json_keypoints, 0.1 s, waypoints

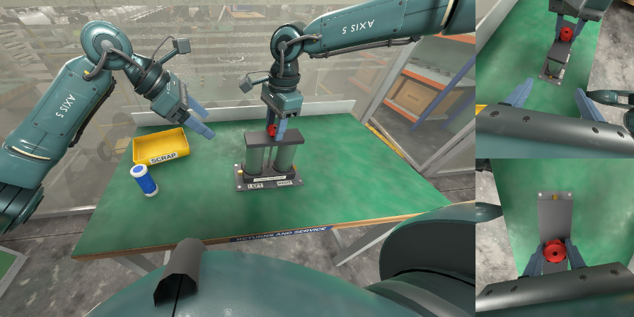R 463 -213 191, 0 0 -100, 99 11 0, 40. L 467 -31 245, 2 -63 -78, -100 -3 -1, 82. Base. Head -14 45. Camera 109 -20 472, 69 -17 -70, -24 -97 0
{"right": {"points": [463.2, -212.7, 310.9, 433.1, -216.2, 190.9, 493.0, -209.8, 190.8]}, "left": {"points": [464.8, 45.1, 338.3, 416.4, -31.9, 244.9, 518.4, -29.2, 245.5]}, "base": [0.0, 0.0, 0.000], "head": [-0.245, 0.782]}

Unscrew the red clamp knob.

{"right": {"points": [462.8, -214.4, 311.9, 446.1, -232.4, 191.9, 479.5, -197.0, 191.9]}, "left": {"points": [464.4, 45.9, 338.3, 415.7, -32.0, 245.9, 517.6, -28.8, 245.7]}, "base": [0.6, -0.1, 0.000], "head": [-0.242, 0.779]}
